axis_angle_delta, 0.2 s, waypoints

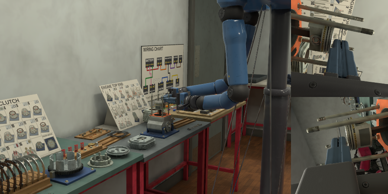R 507 -5 982, 20 98 -2, -2 -1 -100, 1. L 470 44 983, 99 -11 -2, 2 1 100, 1. Base. Camera -329 1968 1349, 43 -89 -17, -90 -44 0

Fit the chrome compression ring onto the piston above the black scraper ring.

right position: 0.3 -0.4 -0.1; rotation: -0.86 -0.35 0.37 0.6; gripper: 0.0
left position: -0.3 0.5 -0.1; rotation: -0.81 -0.44 -0.40 0.6; gripper: 0.0
base: 0.0 0.0 0.0
